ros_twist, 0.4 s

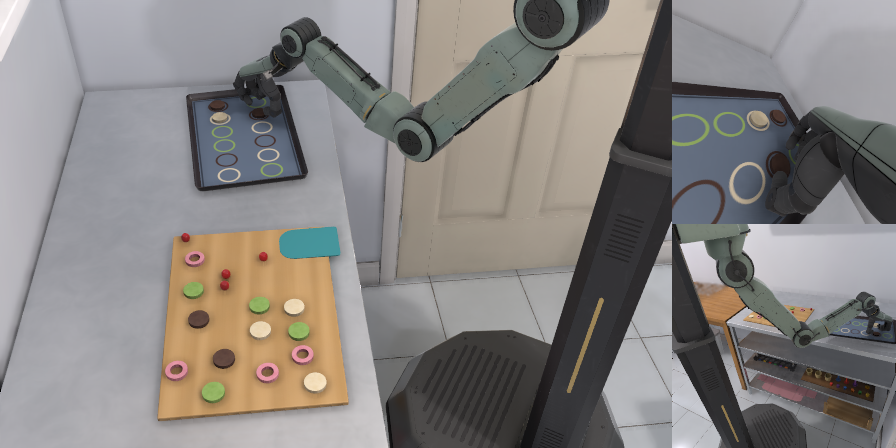R 752 -126 818, 3 -1 -100, 97 -23 3, 26, tips 22 25 128, 22 87 130, 8 53 89, -14 49 79. Base. Camera -112 1126 1796, 35 -66 -67, -89 -46 0

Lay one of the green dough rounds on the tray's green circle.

twist: {linear: {x: -0.045, y: 0.119, z: 0.066}, angular: {x: -0.01, y: 0.01, z: 0.10}}
gripper: {position: 0.028}
thumb: {thumb_x: 0.000, thumb_y: 0.000, thumb_z: 0.000}
index: {index_x: 0.000, index_y: 0.000, index_z: 0.000}
middle: {middle_x: 0.000, middle_y: 0.000, middle_z: 0.000}
ring: {ring_x: 0.000, ring_y: 0.000, ring_z: 0.000}
cmd_vel: {linear: {x: 0.000, y: 0.000}, angular: {z: 0.000}}
